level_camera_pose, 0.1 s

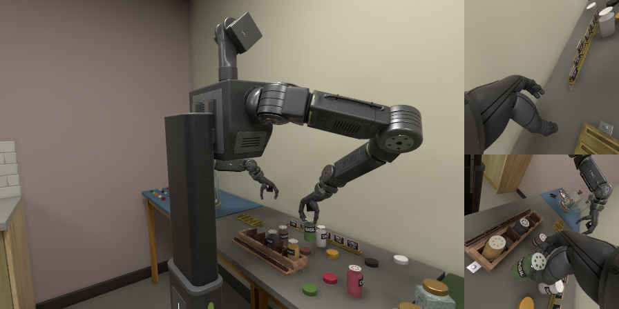R 281 362 930, 1 100 -2, -64 2 77, 30, tips 13 15 105, 21 59 105, 5 58 105, -8 34 52, -15 28 52. L 184 384 1323, 0 100 0, -100 0 -6, 59, tips 13 -4 104, 20 -75 105, 5 -75 105, -8 -34 55, -18 -32 50. Base. Camera 1341, 0 11 99, 100 3 0
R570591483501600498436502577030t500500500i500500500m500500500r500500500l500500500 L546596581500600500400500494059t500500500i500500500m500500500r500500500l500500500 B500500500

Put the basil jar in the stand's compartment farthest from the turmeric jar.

R554585496500600500455500589016t502524493i498488497m500487496l501501500 Lm500499500
